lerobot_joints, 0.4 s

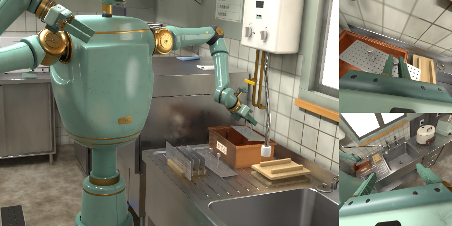R joints 36 75 18 132 -89 92 -22, 313 -254 1518, 51 70 -51, 79 -61 -4, 110. L joints 9 97 -65 115 34 -80 -11, 230 643 1089, 23 74 -63, 97 -25 6, 15. Torso joints 565. Base. Camera 1472 -931 1656, -73 63 -26, 64 76 4
{"right_j1.pos": 35.6, "right_j2.pos": 75.1, "right_j3.pos": 17.6, "right_j4.pos": 131.7, "right_j5.pos": -89.1, "right_j6.pos": 92.1, "right_j7.pos": -21.6, "right_grip.pos": 100, "left_j1.pos": 8.5, "left_j2.pos": 97.2, "left_j3.pos": -65.3, "left_j4.pos": 115.5, "left_j5.pos": 34.0, "left_j6.pos": -79.7, "left_j7.pos": -10.8, "left_grip.pos": 13, "t1.pos": 565.0, "forward.pos": 0.0, "left.pos": 0.0, "turn_left.pos": 0.0}

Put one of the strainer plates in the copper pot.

{"right_j1.pos": 35.4, "right_j2.pos": 75.0, "right_j3.pos": 17.8, "right_j4.pos": 131.6, "right_j5.pos": -89.2, "right_j6.pos": 92.2, "right_j7.pos": -21.7, "right_grip.pos": 100, "left_j1.pos": 9.1, "left_j2.pos": 97.5, "left_j3.pos": -64.3, "left_j4.pos": 108.6, "left_j5.pos": 42.3, "left_j6.pos": -77.1, "left_j7.pos": -12.4, "left_grip.pos": 1, "t1.pos": 565.0, "forward.pos": 0.0, "left.pos": 0.2, "turn_left.pos": 0.0}
